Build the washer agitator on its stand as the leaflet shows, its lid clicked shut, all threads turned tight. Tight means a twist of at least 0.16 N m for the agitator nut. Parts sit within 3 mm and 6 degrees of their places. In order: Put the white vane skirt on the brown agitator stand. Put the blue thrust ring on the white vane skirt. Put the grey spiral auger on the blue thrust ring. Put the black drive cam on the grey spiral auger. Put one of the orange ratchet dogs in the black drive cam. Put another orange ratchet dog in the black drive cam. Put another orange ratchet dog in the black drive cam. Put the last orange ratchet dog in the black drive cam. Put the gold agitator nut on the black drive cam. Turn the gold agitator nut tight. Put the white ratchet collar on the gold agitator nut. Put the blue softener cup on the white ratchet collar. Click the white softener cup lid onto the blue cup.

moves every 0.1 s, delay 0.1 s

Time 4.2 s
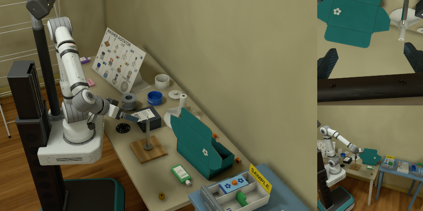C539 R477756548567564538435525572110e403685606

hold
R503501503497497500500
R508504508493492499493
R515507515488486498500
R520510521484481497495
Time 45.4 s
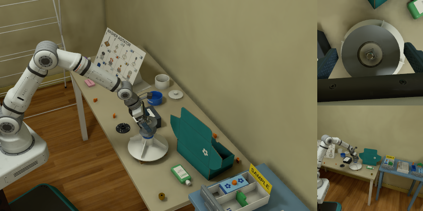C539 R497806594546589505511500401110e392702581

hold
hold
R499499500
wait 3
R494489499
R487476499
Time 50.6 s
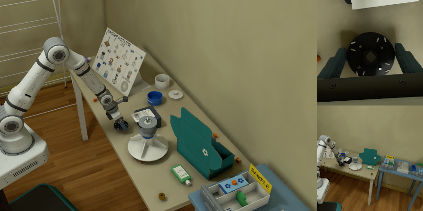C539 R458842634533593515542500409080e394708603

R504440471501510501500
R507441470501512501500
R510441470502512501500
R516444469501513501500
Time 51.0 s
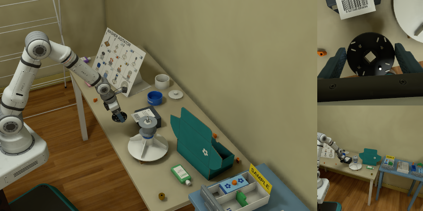C539 R459818623533593513530502405080e379696592

R524448469500514500500
R536456469499515500500
R546464469499516500500
R553474469498516500500
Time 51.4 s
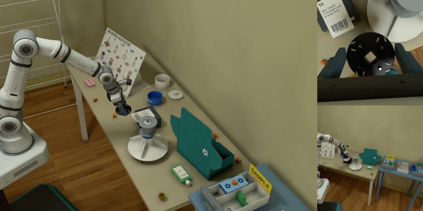C539 R469797611535594507511504401080e372692585

R554481469498515499500
R549487471498513499500
R541493474498510499500
R527505483498507499500
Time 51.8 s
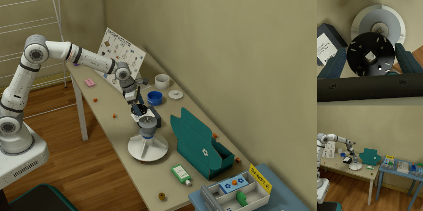C539 R490788598535594498490501401080e383697584

R514514492
R504512498
hold
hold
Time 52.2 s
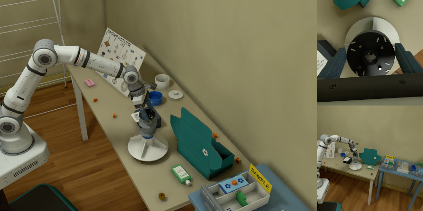C539 R497792593535593494484500401080e390701583

R500499500
R500500500
R501502499
R502504499
R502505500
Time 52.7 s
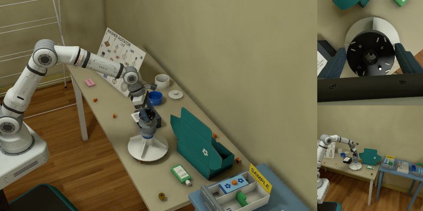C539 R497793593535593494484500401080e391702583

R501505500
R499506500
R499506500
R500506500
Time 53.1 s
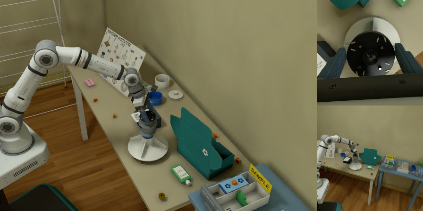C539 R498795593535593494484500401080e391702583

R500506500
R500506500
R500506500
R500506500
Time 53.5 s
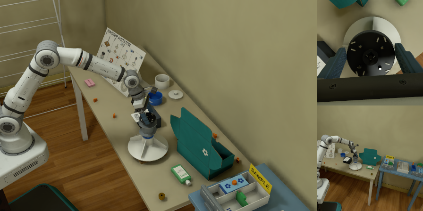C539 R498797593535593494484500401080e392703584

R500506500
R499505500
R499505500
R500506500
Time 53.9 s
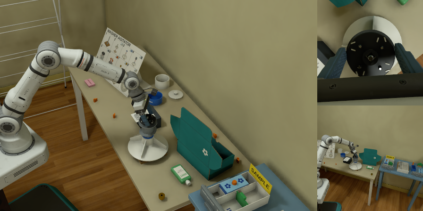C539 R498800593535593494484500401080e393703584

R500506500
R500504500
hold
hold
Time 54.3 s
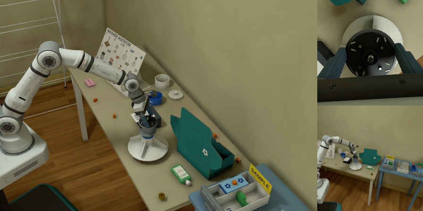C539 R498802593535593494484500401080e394704584

R500500500
hold
R500500500500500500518
hold
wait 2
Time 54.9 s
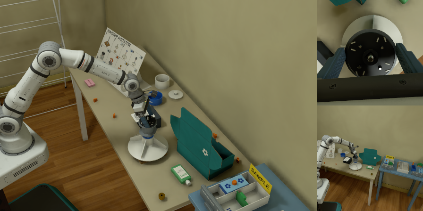C539 R498802593535593494484500401088e394704584

hold
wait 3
R492490501
R483481504
R471480513500495500500
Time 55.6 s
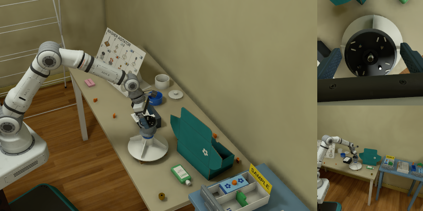C539 R496800593535593494484500401098e390701584

R462490523500490501500
R457507533500484501500
R454520537500480501500
R454528538500478502500
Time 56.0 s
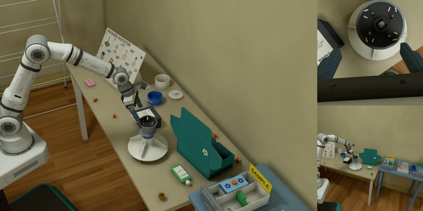C539 R480798604535594500500500400098e379695586

R454530538500477502491
R455531539500476501500
R458533541500474501477
R463534543500473501500
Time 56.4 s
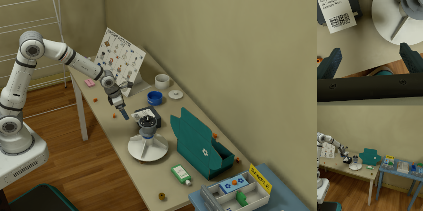C539 R462810619532594510533499405087e376694590

R467536545501472501473
R471536548501471500500
R475535549501472499475
R480531545501475499500
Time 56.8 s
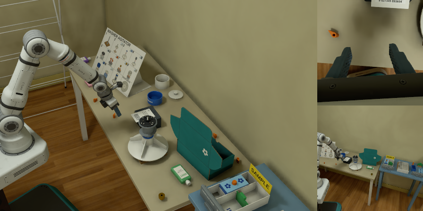C539 R450823636526594521563500422057e379697596

R484526538501479500486
R488519528501484500500
R491513520501488500500
R495506511
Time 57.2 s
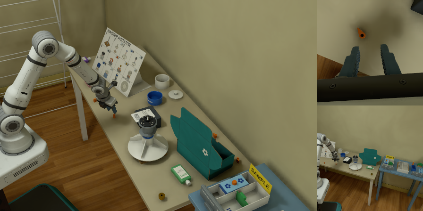C539 R443834651520594528583500444034e385703605

R498501504501498500500
hold
hold
R504510506500499500500
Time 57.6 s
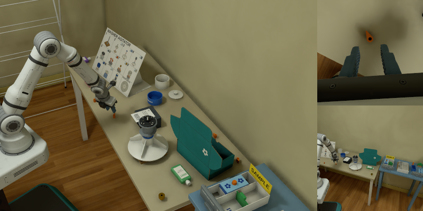C539 R442836654518594530586500449034e385704607

R507521512
R507529513
R505528511
R503522506
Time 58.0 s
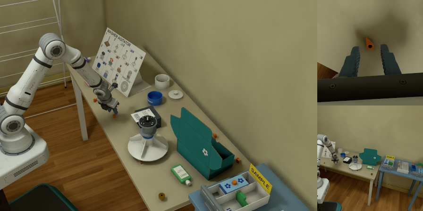C539 R444843658518594530587500450034e390709611

R503515504
R501507501
R500502500
hold
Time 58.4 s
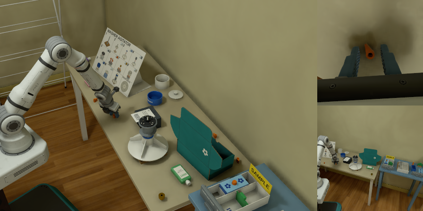C539 R445850659518594530586500450034e394714615

R500500500500500500473
hold
hold
hold
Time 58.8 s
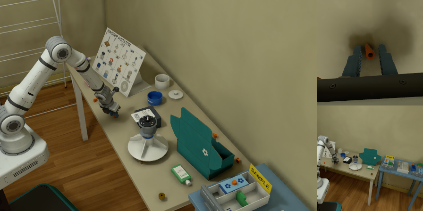C539 R445850659518594530586500450018e395714615

hold
hold
hold
hold
R500485499
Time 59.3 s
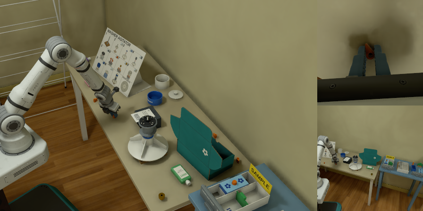C539 R445850659518594530586500450013e395714615

R501470497
R510455490
R521451484
R533450477
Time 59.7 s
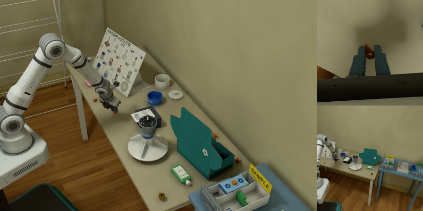C539 R447837657518594530587500450013e390708610

R539453472
R541456469499501501500
R541457468
R540459465499501500500
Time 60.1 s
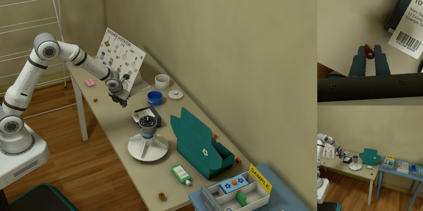C539 R463818646517594530586501449013e387702600

R540461462500501499500
R540463460
R539465458500501500500
R539468455500502500500
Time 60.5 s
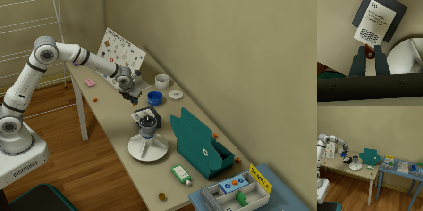C539 R479802630518594530586500448013e389701591

R537470452
R535472450
R533475450500501499500
R528484455
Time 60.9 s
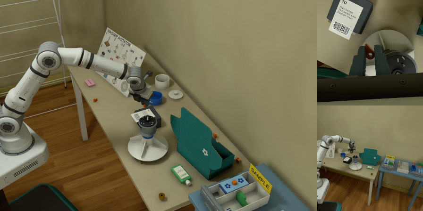C539 R494790610518594530585500447013e394704583

R521495463
R512508478500501500500
R505516491
R501513499
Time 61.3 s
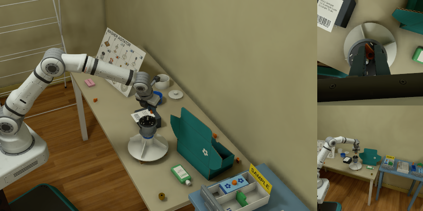C539 R501790597519594530584501446013e400708577

hold
hold
hold
R500500500
R500502500500499500500
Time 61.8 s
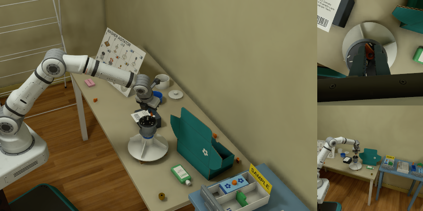C539 R501792597519594530584500446013e400708577

R500504500
R500506500500499500500
R499506500500499500500
R499506500
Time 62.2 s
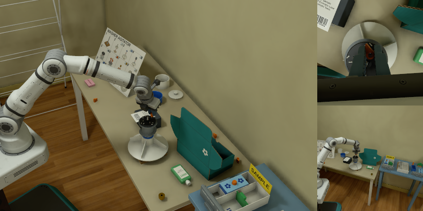C539 R501794597519594530585500447013e401709577

R500506500500499500500
R500506500
R500506500
R500505500
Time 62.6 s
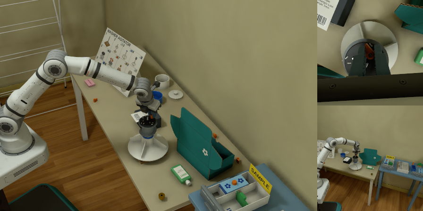C539 R501797597518594530585500448013e402710577

R500505500
R500504500
hold
hold
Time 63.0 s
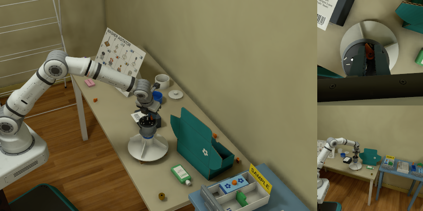C539 R501799597518594530585500448013e402710577

R500500500500500500510
R500500500500500500507
hold
hold
hold
